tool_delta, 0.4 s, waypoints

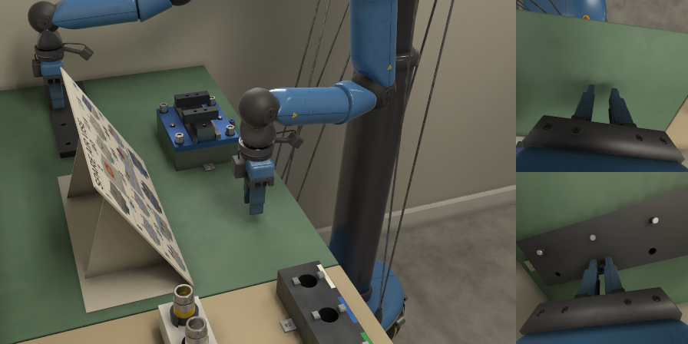R -477 818 1443, 0 100 0, 28 0 -96, 15. L 24 815 1045, 0 100 0, 29 0 -96, 29. Base. Camera 1711, 2 58 82, 100 -4 0

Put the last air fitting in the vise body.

R515509467500500500492 L500500500 B500500500
